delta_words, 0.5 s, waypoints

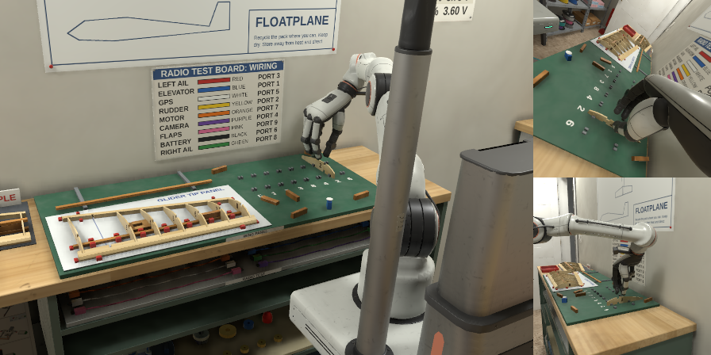R 196 594 1593, -5 100 -3, -88 -6 -48, 15, tips 22 49 177, 34 85 178, 9 85 178, -14 57 94, -30 55 85. Camera 669, 2 40 92, 100 -4 0

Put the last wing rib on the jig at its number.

R down 31 away 3 tipaway 1 tipright 1t500500500r500500500l500500500
